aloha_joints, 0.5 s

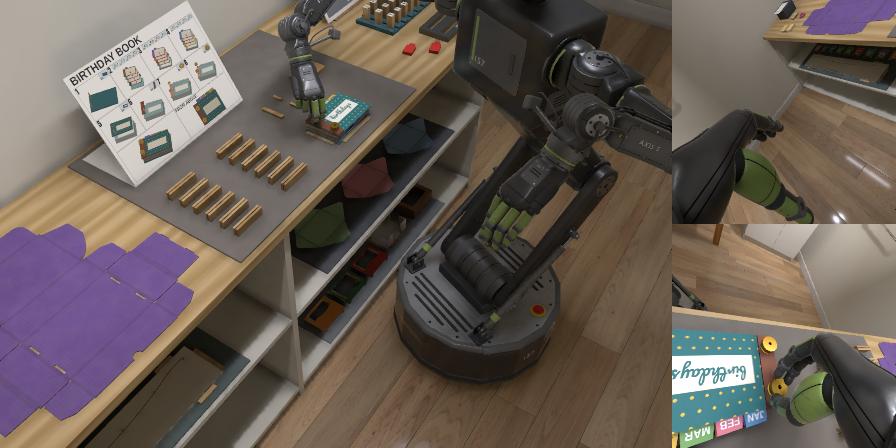R joints 86 81 -104 104 -60 54 111, 379 -333 862, 0 -1 -100, 24 97 -1, 17, tips 14 31 124, 24 63 125, 6 63 125, -10 43 56, -22 42 51. L joints 89 89 -60 119 85 -83 31, 401 390 1099, 0 -1 -100, -100 0 0, 96, tips 15 12 123, 21 -106 124, 4 -106 125, -13 -107 122, -28 -104 102. Torso joints 400. Base. Camera 1097 944 1990, -36 -59 -73, -85 53 -2
[1.548, 1.545, -1.050, 2.078, 1.485, -1.448, 0.540, 1.00, 0.015, 0.012, 0.123, 0.021, -0.106, 0.124, 0.004, -0.106, 0.125, -0.013, -0.107, 0.122, -0.028, -0.104, 0.102, 1.502, 1.422, -1.821, 1.824, -1.048, 0.941, 1.937, 0.17, 0.014, 0.031, 0.124, 0.024, 0.063, 0.125, 0.006, 0.063, 0.125, -0.010, 0.043, 0.056, -0.022, 0.042, 0.051, 0.400, 0.000, 0.000, 0.000]

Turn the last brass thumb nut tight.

[1.548, 1.544, -1.050, 2.078, 1.485, -1.448, 0.541, 1.00, 0.015, 0.012, 0.123, 0.021, -0.106, 0.124, 0.004, -0.106, 0.125, -0.013, -0.107, 0.122, -0.028, -0.104, 0.102, 1.477, 1.555, -1.832, 2.051, -1.497, 0.648, 2.733, 0.02, 0.016, 0.040, 0.121, 0.023, 0.058, 0.124, 0.006, 0.058, 0.124, -0.010, 0.043, 0.055, -0.021, 0.042, 0.051, 0.399, 0.000, 0.000, 0.000]
